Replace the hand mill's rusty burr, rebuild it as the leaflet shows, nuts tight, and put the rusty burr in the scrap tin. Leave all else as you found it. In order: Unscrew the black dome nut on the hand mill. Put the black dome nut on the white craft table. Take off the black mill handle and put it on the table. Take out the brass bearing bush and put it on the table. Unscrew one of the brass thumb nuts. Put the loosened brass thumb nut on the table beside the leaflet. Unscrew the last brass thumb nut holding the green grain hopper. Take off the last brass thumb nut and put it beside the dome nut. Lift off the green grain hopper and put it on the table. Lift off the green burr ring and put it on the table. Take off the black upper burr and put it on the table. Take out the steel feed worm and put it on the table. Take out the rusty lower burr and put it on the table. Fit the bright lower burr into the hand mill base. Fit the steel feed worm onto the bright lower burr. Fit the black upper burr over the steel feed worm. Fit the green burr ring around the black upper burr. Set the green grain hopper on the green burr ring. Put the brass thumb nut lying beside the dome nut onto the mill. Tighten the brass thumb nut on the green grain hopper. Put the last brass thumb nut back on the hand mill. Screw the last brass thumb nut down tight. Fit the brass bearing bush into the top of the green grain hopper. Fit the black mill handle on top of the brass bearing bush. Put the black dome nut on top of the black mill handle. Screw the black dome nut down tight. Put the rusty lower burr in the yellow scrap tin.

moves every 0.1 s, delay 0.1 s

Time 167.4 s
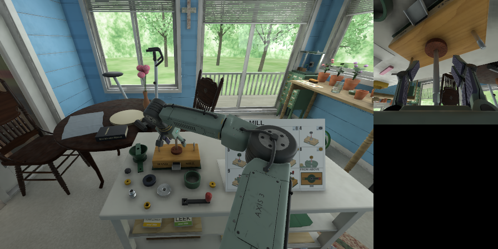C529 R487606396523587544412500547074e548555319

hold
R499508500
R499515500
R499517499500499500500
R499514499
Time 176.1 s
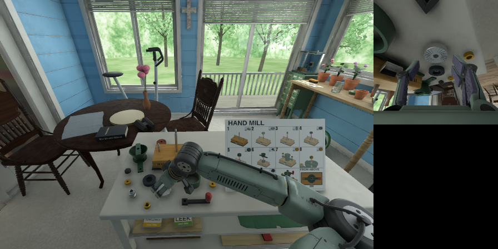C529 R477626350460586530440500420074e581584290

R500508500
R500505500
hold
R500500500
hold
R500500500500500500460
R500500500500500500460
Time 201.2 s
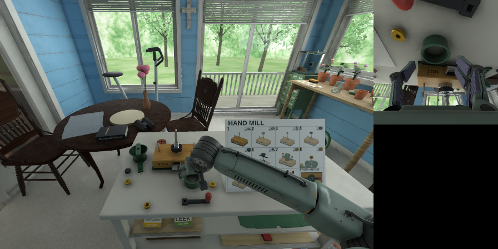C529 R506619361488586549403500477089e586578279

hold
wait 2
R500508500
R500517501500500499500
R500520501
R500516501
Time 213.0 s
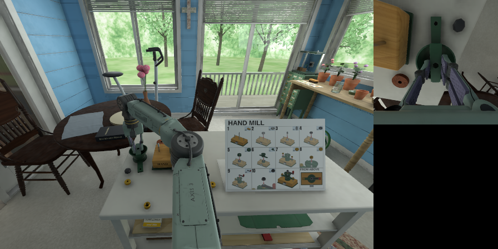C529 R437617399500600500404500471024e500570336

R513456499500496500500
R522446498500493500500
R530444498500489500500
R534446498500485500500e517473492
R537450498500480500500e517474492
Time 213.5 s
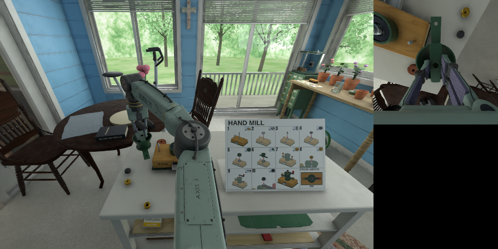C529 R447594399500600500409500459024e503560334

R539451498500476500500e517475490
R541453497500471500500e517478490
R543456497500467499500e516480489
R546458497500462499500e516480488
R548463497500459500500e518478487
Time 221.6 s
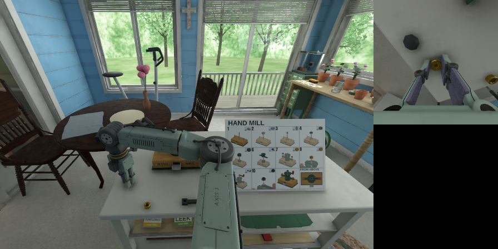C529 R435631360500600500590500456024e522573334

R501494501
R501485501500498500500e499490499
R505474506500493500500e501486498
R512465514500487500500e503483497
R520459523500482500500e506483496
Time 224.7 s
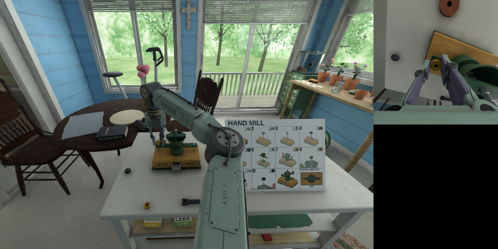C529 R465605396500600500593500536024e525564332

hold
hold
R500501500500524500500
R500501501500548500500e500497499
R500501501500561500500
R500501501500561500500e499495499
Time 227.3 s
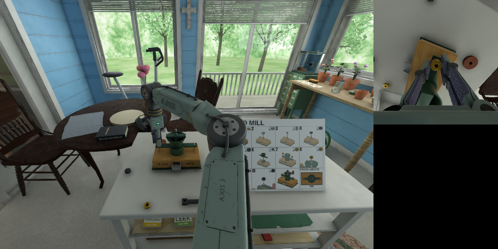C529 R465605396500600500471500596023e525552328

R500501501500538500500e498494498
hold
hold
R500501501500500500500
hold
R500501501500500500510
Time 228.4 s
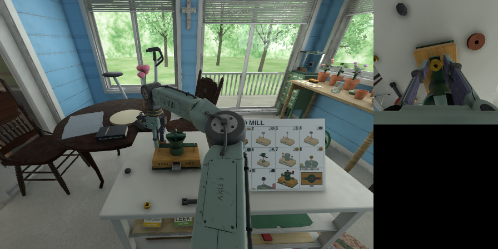C529 R465605396500600500515500599034e524550328

R500500500500453500500
R500500500500441500500e502507502
R501500500501439500500
R501500500501439500500
R500501500500438499500e500508503
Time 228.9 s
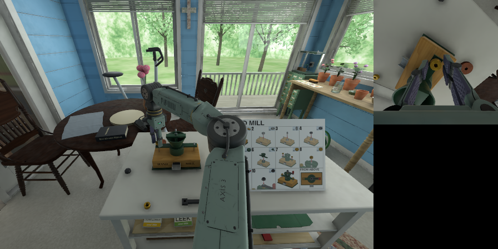C529 R465605396499600500434499576034e525553329

R500500501500438499500
R500500501500439500500e499505502
R500500500500439500500
R500500500500438500500e499505502
R499500500500437500500
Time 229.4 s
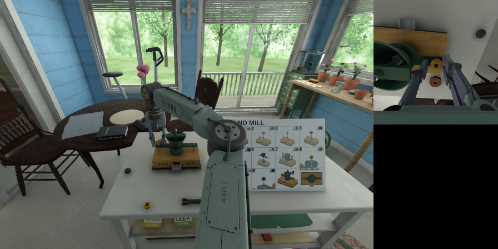C529 R465605396500600500401500488034e525557330

R500500500500439500500e499506503
R500500500500437499500
R500500500500439499500e499503501
R499500500500437500500
R499500501500439500500e500503500
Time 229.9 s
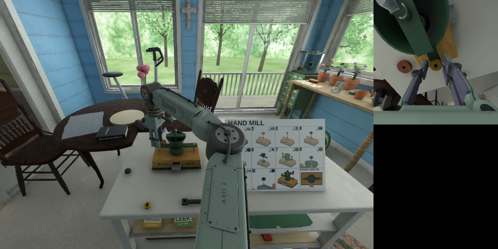C529 R465605396500600500476500403034e525560331

R499500500500438500500
R500500500500439500500e500503501
R500500500500439500500
R500500500500439500500e499502501
R499500499500438500500
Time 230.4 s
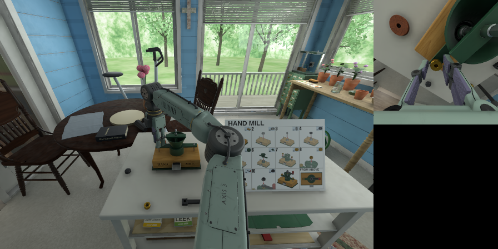C529 R465605396500600500575500434034e525563331

R500499500500438500500e500502500
R500500500500439500500
R501500500500443500500
R500500499500463500500e501501500
R500500500500484500500
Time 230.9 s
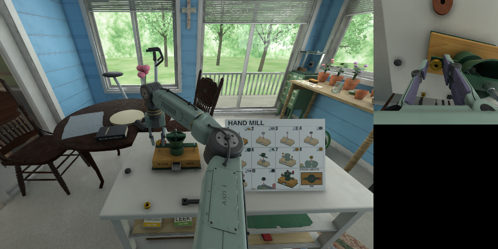C529 R465605396500600500595500531034e525565332

R500500500
hold
R500500500500500500466
hold
R500500500
hold
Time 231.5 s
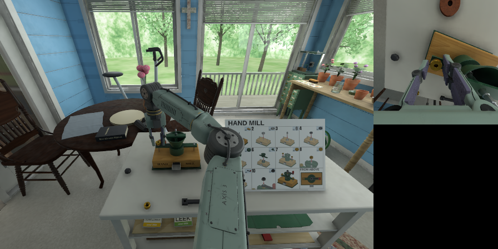C529 R465605396500600500593500537030e525564332

hold
hold
hold
hold
R500500500500504500500
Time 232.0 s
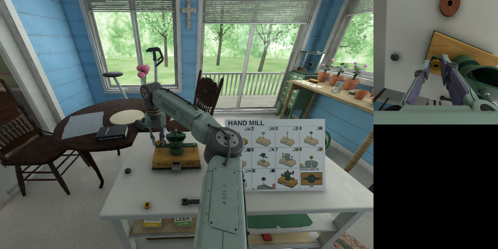C529 R465605396500600500593500537024e525564332

R500500500500524500500
R500500500500547500500e501498499
R500500500500559500500
R500500500500561500500e500495499
R500500500500561500500
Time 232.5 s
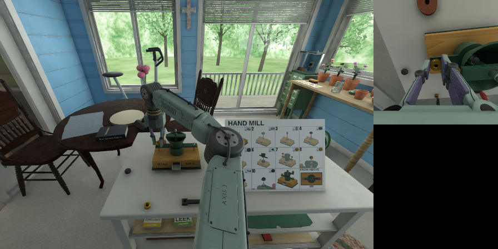C529 R465605396500600500600500494023e525564332

R500501500500561500500e500495499
R500501500500561500500
R500501500500562500500e501494498
R500501500500562500500
R500501500500561500500
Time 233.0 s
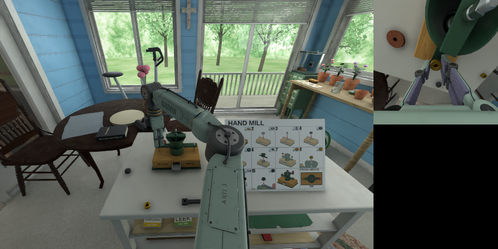C529 R465605396500600500531500405023e525562331

R500501500500561500500e500496499
R500501500500562500500
R500501500500563500500e501494498
R500501500500562500500
R500501500500561500500e500493498
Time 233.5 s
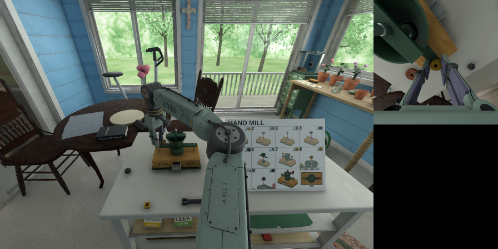C529 R465605396500600500430500429023e525559330

R500501500500562500500
R500501500500561500500e499492498
R500501500500561500500
R500501500500563500500e499492498
R500501500500563500500
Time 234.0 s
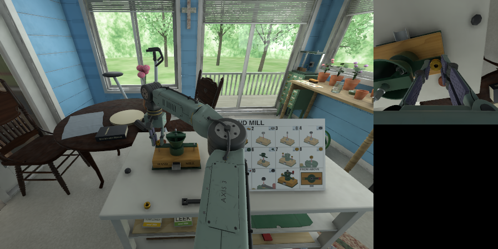C529 R465605396500600500404500528023e525556329

R500501500500561500500e499492498
R500501500500562500500
R500502500500562500500e499491497
R500502500500557500500
R500502500500538500500
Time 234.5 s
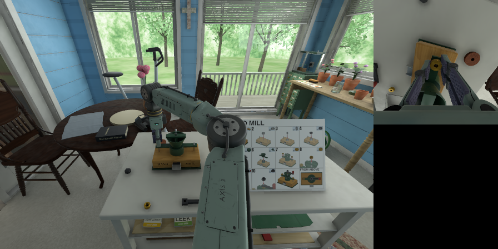C529 R465605396500600500481500598023e525552328

hold
R500501500500503500500
hold
hold
R500501500500499500510
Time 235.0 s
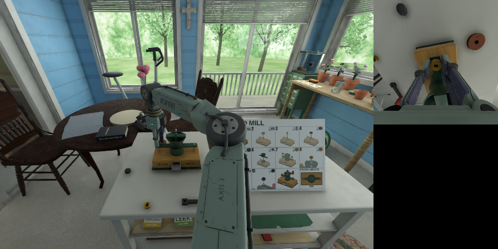C529 R465605396500600500515500599023e524551328

hold
hold
hold
R500500500500496500500
R500500500500476500500e500501500
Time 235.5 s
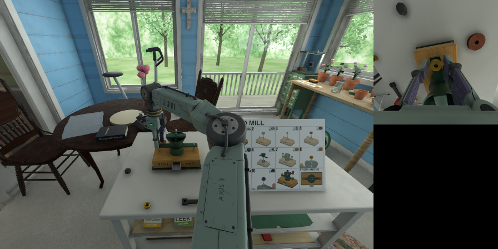C529 R465605396500600500515500599034e524551328

R501500500500454500500
R501500500500441500500e502507502
R500500500500438500500
R500500501500439500500e500507503
R500500501500439500500
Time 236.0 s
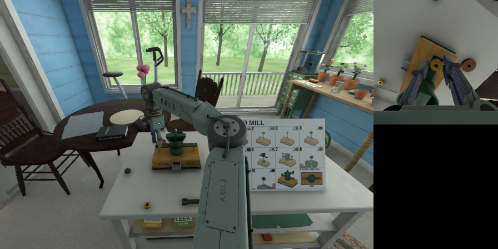C529 R465605396500600500443500582034e525554329

R500500500500437500500e500505502
R500501500500437500500
R500500500500439499500
R500500501500439500500e499505502
R499500501500439500500
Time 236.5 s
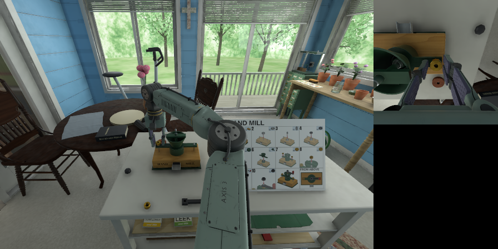C529 R465605396500600500401500487034e525558330

R500500501501439500500
R500500500500438500500e500505501
R500501500500438500500
R499500500500438500500e499503501
R499500500500439500500
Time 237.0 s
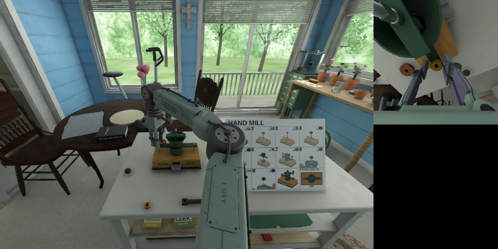C529 R465605396500600500466500406034e525560331

R500500500500438500500e500504501
R500500500500439500500
R500500500501438500500e500502501
R499500499500438500500
R500500499500439500500e501503500
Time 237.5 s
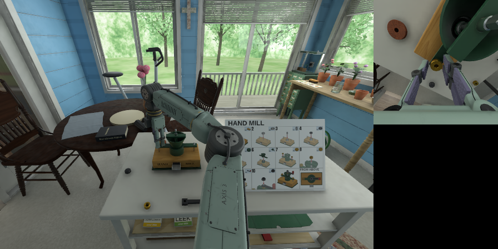C529 R465605396500600500559500419034e525563331

R500500500500439500500
R501500500501438500500e501502501
R500500499500442500500
R500500500500463500500
R499500500500485500500
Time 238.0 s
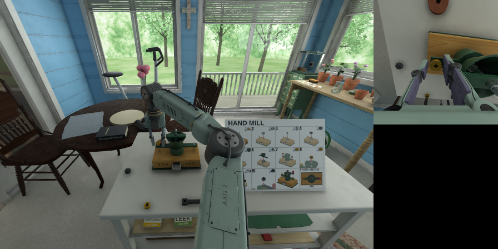C529 R465605396500600500597500524034e525565332

hold
R500500500
R501500500500500500466
hold
R500500500
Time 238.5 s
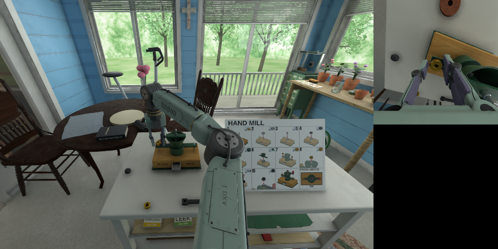C529 R465605396500600500593500537034e525565332

hold
hold
hold
hold
hold
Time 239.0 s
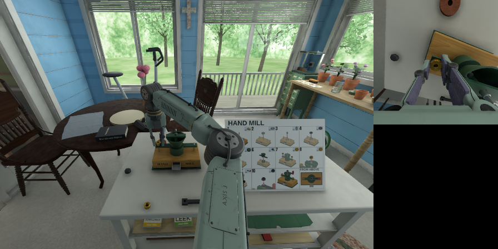C529 R465605396500600500593500537024e525565332

R500500500500504500500
R500500500500524500500e500495499
R500500501500547500500
R500500501500560500500
R500500501500561500500e500496499
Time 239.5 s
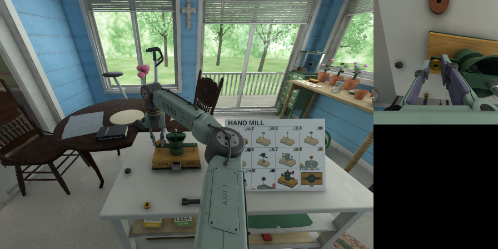C529 R465605396500600500600500505023e525564332

R500500501500561500500
R500500501500562500500e500495499
R500500501500561500500
R500500501500561500500e500495499
R500500501500561500500
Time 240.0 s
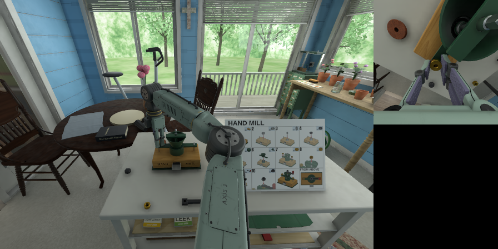C529 R465605396500600500551500414023e525563331

R500500501500563500500e500494498
R500500501500562500500
R501500500500562500500e500495499
R501500500500562500500e501494498
R501500500500561500500
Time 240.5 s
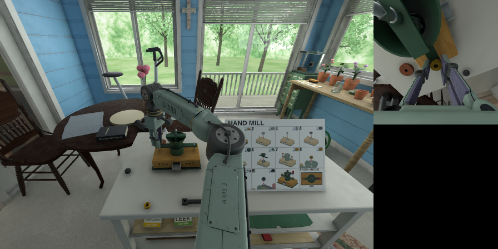C529 R465605396500600500447500415023e525560331

R500500500500561500500e500493498
R500500500500562500500
R500500500500562500500e500492497
R500499500500562500500
R500499500500562500500e500492497
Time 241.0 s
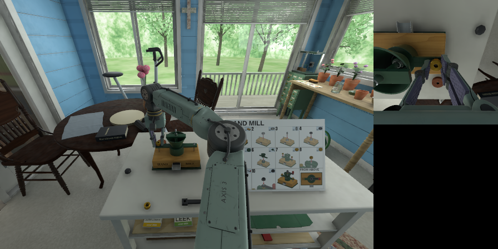C529 R465606396500600500400500496023e525557330

R500499500500561500500
R500499500500561500500e499491497
R500499500500561500500
R499499500500562500500e497490497
R499499500500557500500
